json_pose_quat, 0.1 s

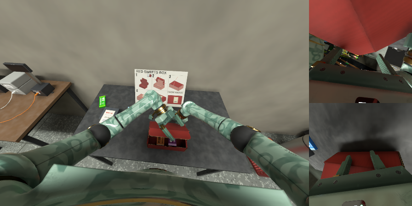R 466 -80 857, -4 41 -91, -1 -91 -41, 56. L 332 -87 1029, -54 -66 -52, 83 -52 -21, 103. Base. Head 5 51. Camera 98 8 1537, 62 6 -78, 9 -100 0
{"right": {"position": [0.466, -0.080, 0.857], "rotation": [0.209, -0.978, 0.002, 0.019], "gripper": 0.056}, "left": {"position": [0.332, -0.087, 1.029], "rotation": [0.153, 0.736, 0.468, -0.464], "gripper": 0.103}, "base": [0.000, 0.000, 0.000], "head": [0.093, 0.893]}

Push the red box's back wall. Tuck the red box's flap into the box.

{"right": {"position": [0.464, -0.080, 0.855], "rotation": [0.209, -0.978, 0.003, 0.024]}, "left": {"position": [0.330, -0.086, 1.014], "rotation": [0.195, 0.769, 0.460, -0.398], "gripper": 0.100}}
